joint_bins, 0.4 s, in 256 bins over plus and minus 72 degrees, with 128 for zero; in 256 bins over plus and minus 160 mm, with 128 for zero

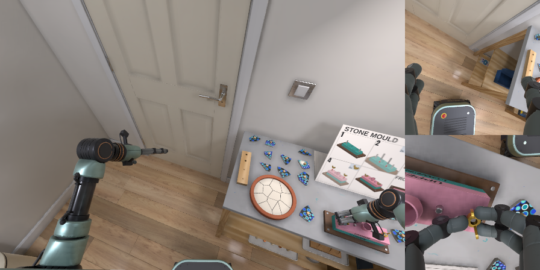R joints -14 51 71 64 -66 -109, 320 -565 67, 2 11 -99, 0 99 11, 7, tips 0 -13 129, 12 10 130, -12 11 130. L joints 1 16 111 35 -81 105, 513 221 236, 45 -34 -83, 2 -92 39, 126, tips 0 75 145, 12 -74 147, -12 -74 147. Torso joints 901. Base. Camera 128 0 856, 62 1 -78, 1 -100 0

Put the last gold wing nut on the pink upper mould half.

125 129 130 130 132 151 0 128 128 128 128 128 128 128 128 128 128 128 128 128 128 128 255 128 128 128 128 128 128 128 128 128 128 128 128 128
